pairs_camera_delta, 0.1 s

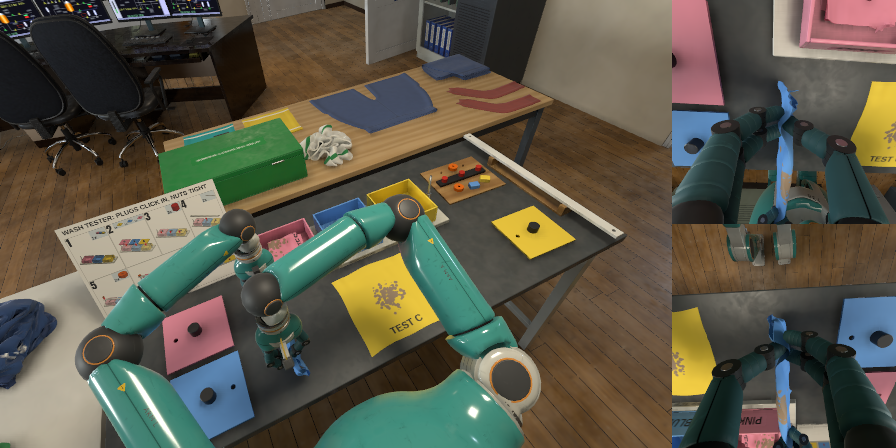R -100 283 730, 9 71 70, -90 35 -24, 0, tips 0 -6 143, 12 7 145, -12 7 145. L -178 168 859, 9 70 71, 90 -36 23, 0, tips 0 6 143, 12 -8 145, -12 -8 145. Base. Camera 850, -9 -70 -71

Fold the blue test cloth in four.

R: position x=+0 y=-1 z=-3 rotation rx=+0.0 ry=-0.1 rz=+0.0 thumb thumb_x=+0 thumb_y=+6 thumb_z=-2 index index_x=+0 index_y=-5 index_z=-2 middle middle_x=+0 middle_y=-5 middle_z=-2 | L: position x=-3 y=-4 z=-4 rotation rx=-0.1 ry=-0.7 rz=+0.0 thumb thumb_x=+0 thumb_y=-6 thumb_z=-2 index index_x=+0 index_y=+4 index_z=-1 middle middle_x=+0 middle_y=+5 middle_z=-2 | base forward=+0 left=+0 turn_left=+0.0
